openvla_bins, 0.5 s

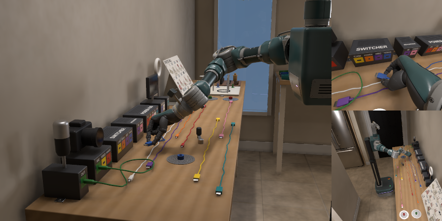R -51 111 1315, -38 91 -16, -71 -17 69, 5, tips 16 33 125, 16 60 126, 7 45 63, -10 43 56, -22 42 51. Base. Camera 454, -2 -97 -23

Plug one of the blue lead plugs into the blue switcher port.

135 93 133 133 230 151 0 130 137 123 130 119 122 128 128 128 128 128 128 128 128 128 128 128 128
